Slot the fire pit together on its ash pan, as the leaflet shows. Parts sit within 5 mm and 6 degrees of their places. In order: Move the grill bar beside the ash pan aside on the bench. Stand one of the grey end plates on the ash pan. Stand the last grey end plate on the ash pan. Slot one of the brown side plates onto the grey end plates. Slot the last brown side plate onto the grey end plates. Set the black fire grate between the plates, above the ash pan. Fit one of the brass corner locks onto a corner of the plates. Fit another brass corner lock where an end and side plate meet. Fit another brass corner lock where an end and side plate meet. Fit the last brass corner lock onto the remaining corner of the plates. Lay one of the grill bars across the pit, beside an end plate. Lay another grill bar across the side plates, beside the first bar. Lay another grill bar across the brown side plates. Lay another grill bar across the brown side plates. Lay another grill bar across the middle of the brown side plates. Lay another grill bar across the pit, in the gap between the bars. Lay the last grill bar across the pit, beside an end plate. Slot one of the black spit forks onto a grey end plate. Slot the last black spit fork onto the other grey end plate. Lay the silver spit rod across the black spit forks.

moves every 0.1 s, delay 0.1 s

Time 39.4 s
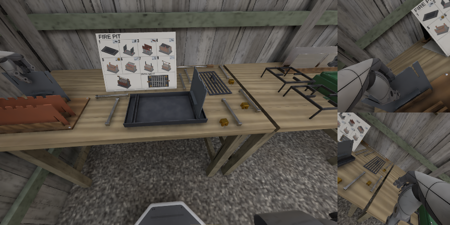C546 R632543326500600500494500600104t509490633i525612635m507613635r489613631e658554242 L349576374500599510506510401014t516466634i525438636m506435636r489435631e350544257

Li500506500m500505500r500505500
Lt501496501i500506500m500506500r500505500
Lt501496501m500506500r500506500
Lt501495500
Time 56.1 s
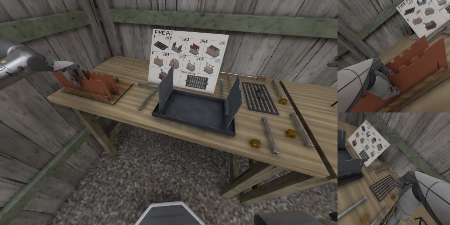C546 R632544326500600500494500600104t509490633i525612635m507613635r489613631e658554242 L389591389503599510468510406000t517460635i525443636m507443636r489443632e356559277

Lt504469485i495520491m499508495r500506497
Lt503470485m499507496r500507497
Lt503469486r500505498
Lt503470486m500506497
L499499498t506470486r500494500
hold
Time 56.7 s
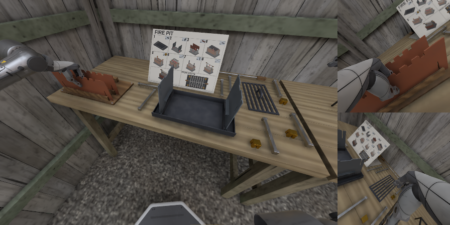C546 R632544326500600500494500600104t509490633i525612635m507613635r489613631e658554242 L389592389503599510468510406000t517459634i527446636m506445634r489445632e356559277

Lr501494500
Lr500494499
Lr500493500
Lr500491501
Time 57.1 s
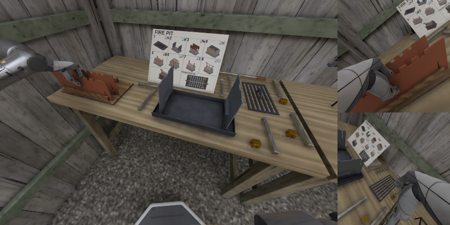C546 R632544326500600500494500600104t509490633i525612635m507613635r489613631e658554242 L389592389503599510468511406000t517458634i527445636m507444634r489436631e356559277

Lr500490502
hold
hold
hold
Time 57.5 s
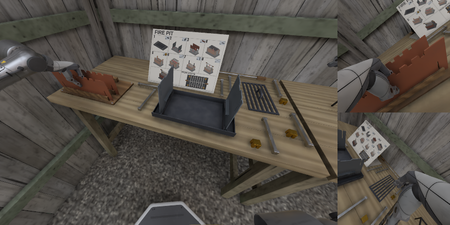C546 R632544326500600500494500600104t509490633i525612635m507613635r489613631e658554242 L389592389503599510468511406000t517458634i527445636m507444634r489426633e356559277

L500488498
L500478499
L500470499
L501470498
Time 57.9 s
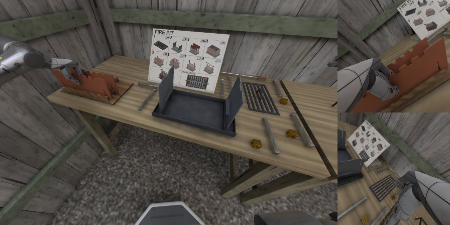C546 R632543326500600499494501600104t509490633i525612635m507613635r489613631e658554242 L389588389504599509468510406000t517457634i527445636m507443635r489425633e357558276

L501478497
hold
hold
hold
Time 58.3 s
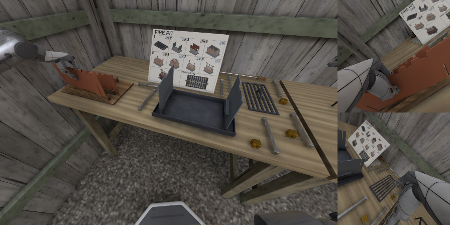C546 R632543326500600500494500600104t509490633i525612635m507613635r489613631e658554242 L389582389503599510468510406000t517457634i527446636m507441636r489425633e357555277

hold
hold
L501495498
hold
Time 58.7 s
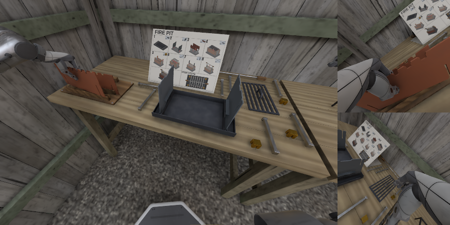C546 R632543326500600500494500600104t509490633i525612635m507613635r489613631e658554242 L389582389504599510468510406000t517457634i527446636m507441636r489425633e357555277

hold
hold
L501485498
L501472498
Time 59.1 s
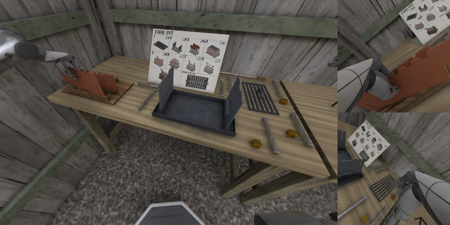C546 R632543326500600500494500600104t509490633i525612635m507613635r489613631e658554242 L389581389503599510468510406000t517457634i527446636m507441636r489425633e357555277

L501458498
L501451498
L501446499
L502445498
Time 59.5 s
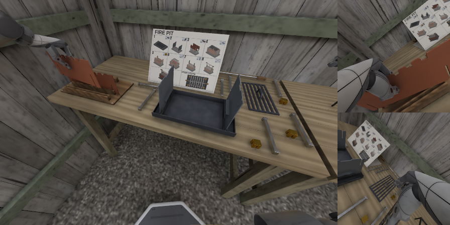C546 R632543326500600500494500600104t509490633i525612635m507613635r489613631e658554242 L389565389504599510468511406000t517457634i527446636m507441636r489425633e358549280

L508444496e510476514
L517447492e510477513
L529458488500499501500e508482508
L541470484500498501500
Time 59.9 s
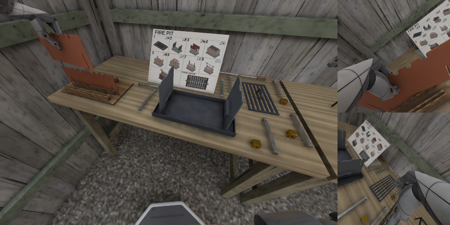C546 R632544326500600500494500600104t509490633i525612635m507613635r489613631e658554242 L394544387503599510468511406000t517457634i527446636m507441636r489425633e361540284

L547482482500498501500
L550490481501498501500
L551495481
L550496481500499500500
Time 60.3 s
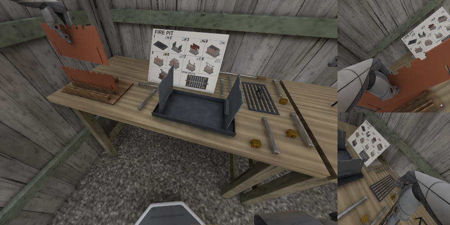C546 R632543326500600500494500600104t509490633i525612635m507613635r489613631e658554242 L414538380501599511471511405000t517457634i527446636m507441636r489425633e363536287

L550495481500498500500
L551495480500498500500
L550495480500498500500
L550495481
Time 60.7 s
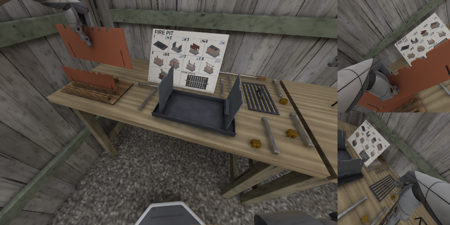C546 R632543326500600500494500600104t509490633i525612635m507613635r489613631e658554242 L436537372500599511473511404000t517457634i527446636m507441636r489425633e367535293

L550495481500499500500
L550495481500498501500
L550495481e528487525
L550495480500499500500e530486524
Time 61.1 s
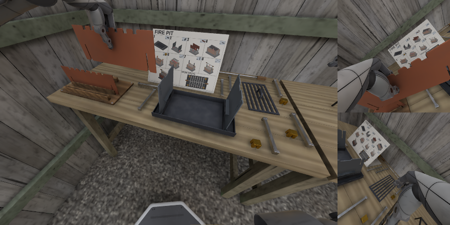C546 R632543326500600500494500600104t509490633i525612635m507613635r489613631e658554242 L458537364499599511476511404000t517457634i527446636m507441636r489425633e377531302

L549494480500498500500e534486525
L549494480500498501500e537486525
L549495481e539483522
L550495481500499500500e538473514
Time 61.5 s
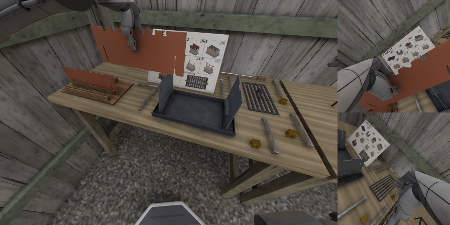C546 R632544326500600500494500600104t509490633i525612635m507613635r489613631e658554242 L479536356497599512478511403000t517457634i527446636m507441636r489425633e391525313

L550495480500498500500e540468510
L549494480500498500500e541465506
L548494481500498500500e544470506
L549495481501498500500e547470503
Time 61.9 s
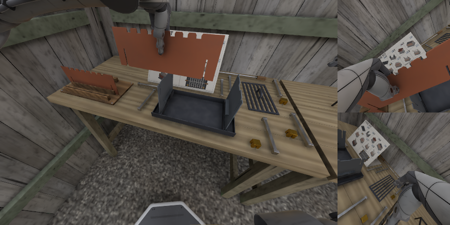C546 R632544326500600500494500600104t509490633i525612635m507613635r489613631e657554242 L501536349496599511481510402000t517457634i527446636m507441636r489425633e408513318

L549496481e547470499
L548496481500499500500e548476499
L541505482500499500500e545490503
L532514486501499500500e537500505
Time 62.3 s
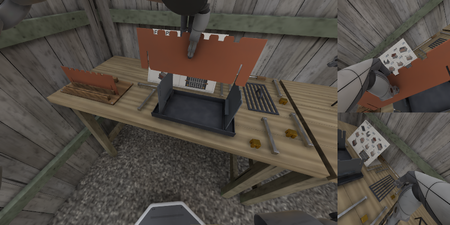C546 R632544326500600500494500600104t509490633i525612635m507613635r489613631e657554242 L522536341495599512483511402000t517457634i527446636m507441636r489425633e428501318

L518519492500499500500e523507506
L506517496e510509506
L499509498e503506504
L498500498e501502502
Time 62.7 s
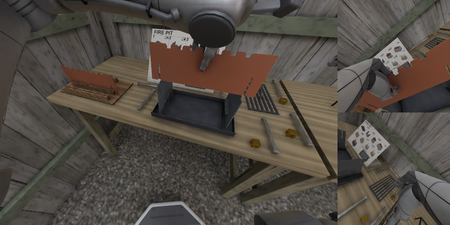C546 R632544326500600500494500600104t509490633i525612635m507613635r489613631e657554242 L529545338494599512484510402000t517457634i527446636m507441636r489425633e438502320

Le501500500
hold
L499497499
L499501499501499499500
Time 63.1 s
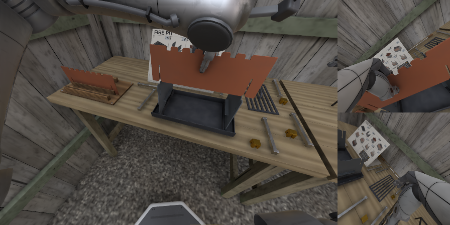C546 R632544326500600500494500600104t509490633i525612635m507613635r489613631e657554242 L529545338494599512484511402000t517457634i527446636m507441636r489425633e438503320

L498506499501498499500
L498509499500498499500
L499508499
L500503498
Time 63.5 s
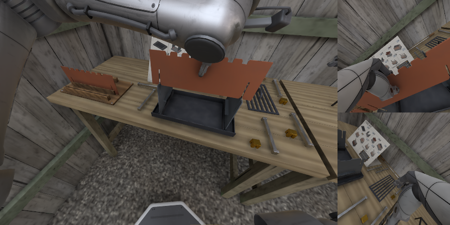C546 R632544326500600500494500600104t509490633i525612635m507613635r489613631e657554242 L529549339495599512486511402000t517457634i527446636m507441636r489425633e438505321

hold
hold
hold
hold
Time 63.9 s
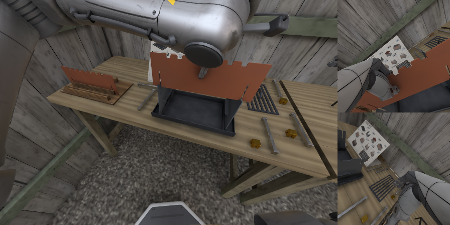C546 R632544326500600500494500600104t509490633i525612635m507613635r489613631e657554242 L529550338495599512486511402000t517457634i527446636m507441636r489425633e439506322

L498497499
L497497499
hold
hold
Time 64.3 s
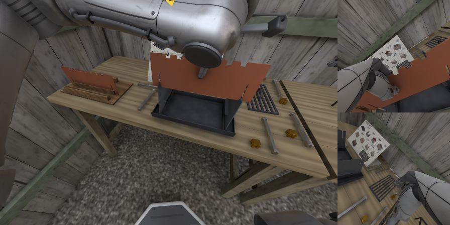C546 R632544326500600500494500600104t509490633i525612635m507613635r489613631e657554242 L528550339495599512486511402000t517457634i527446636m507441636r489425633e438506322

hold
L499505498
L499515497
L498522497
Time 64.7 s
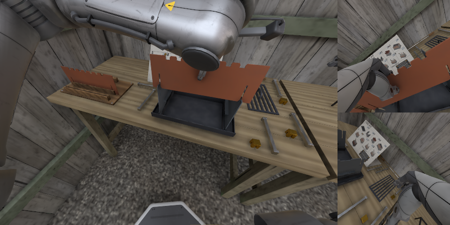C546 R632544326500600500494500600104t509490633i525612635m507613635r489613631e657554242 L528553338495599512486511402000t517457634i527446636m507441636r489425633e438506322

L498524496
L499523496
L499517497
L499507497
